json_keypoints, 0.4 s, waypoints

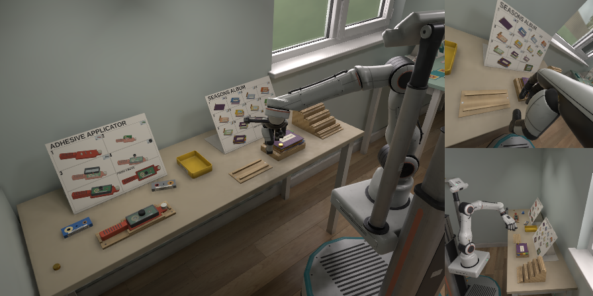R 360 407 140, -1 -1 -100, 93 -36 0, 18, tips 24 39 155, 24 94 157, 9 62 105, -14 56 94, -30 56 84. Base. Camera -716 944 924, 80 -25 -54, -32 -95 -4
{"arm": {"points": [360.7, 407.6, 260.3, 342.3, 413.4, 140.4, 377.3, 399.8, 140.2], "thumb": [23.9, 39.3, 155.1], "index": [24.0, 94.5, 156.8], "middle": [9.0, 61.9, 105.2], "ring": [-14.4, 56.5, 94.0], "little": [-30.3, 55.7, 84.3]}, "base": [0.0, 0.0, 0.000]}

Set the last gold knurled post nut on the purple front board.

{"arm": {"points": [344.2, 424.7, 261.4, 325.3, 423.0, 141.5, 362.5, 425.9, 141.4], "thumb": [24.0, 39.2, 155.1], "index": [23.6, 94.5, 156.7], "middle": [8.7, 61.4, 105.1], "ring": [-14.1, 56.4, 93.6], "little": [-29.9, 55.5, 84.3]}}
